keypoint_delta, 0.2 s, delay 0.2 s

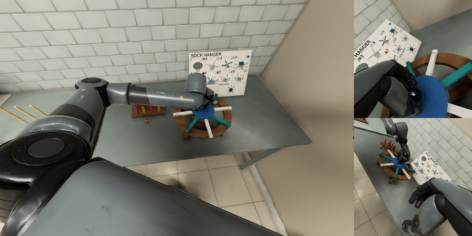R 521 292 130, 0 100 1, -53 0 85, 38, tips 17 20 124, 26 74 124, 6 74 124, -13 40 67. L 148 483 430, 0 100 -1, -61 -1 -79, 36, tips 17 -20 124, 26 -73 124, 6 -73 124, -13 -40 66. Base. Camera 1444, 0 81 58, 100 0 0

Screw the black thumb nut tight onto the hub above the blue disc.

R501500500502501496497501504t500499500i500500500m500500500r500500500 L502500502541500507458499498t500490500i499509500m500509500r500500500 B500500500
